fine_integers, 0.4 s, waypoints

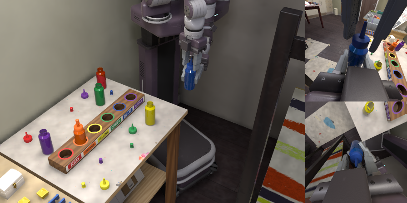R 346 -248 275, 0 0 -100, -100 -8 0, 44. L 347 -249 212, 52 -82 -26, -84 -54 0, 42. Base. Camera 1171 -1065 997, -62 48 -62, 61 79 0
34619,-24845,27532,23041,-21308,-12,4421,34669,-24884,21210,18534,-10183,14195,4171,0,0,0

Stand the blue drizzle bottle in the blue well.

34703,-24849,27532,29457,-10856,-21,4421,34671,-24884,21212,18541,-10164,14197,3182,-1,6,1
